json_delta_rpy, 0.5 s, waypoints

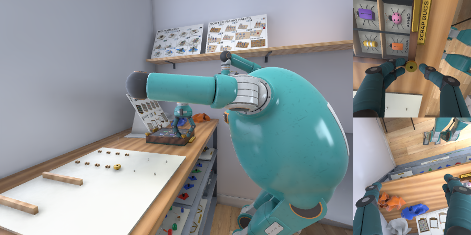R 291 -358 245, 0 0 -100, 0 100 0, 126, tips 0 -75 146, 12 74 147, -12 74 147. L 371 79 62, 0 -1 -100, -97 -24 0, 28, tips 0 23 145, 12 -22 147, -12 -22 147. Base. Camera -43 822 299, 51 -84 -17, -86 -52 -3

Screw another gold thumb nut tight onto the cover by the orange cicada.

{"right": {"position": {"x": 0.2, "y": 0.1, "z": 0.4}, "rotation": {"roll": 0.0, "pitch": -0.1, "yaw": 0.0}}, "left": {"position": {"x": 0.6, "y": -1.3, "z": 0.2}, "rotation": {"roll": -0.1, "pitch": 0.3, "yaw": 60.8}, "grip": 0.23, "thumb": {"thumb_x": 0.0, "thumb_y": 0.6, "thumb_z": 0.0}, "index": {"index_x": 0.0, "index_y": 0.1, "index_z": -0.1}, "middle": {"middle_x": 0.0, "middle_y": 0.5, "middle_z": -0.1}}, "base": {"forward": -0.1, "left": 0.0, "turn_left": 0.0}}
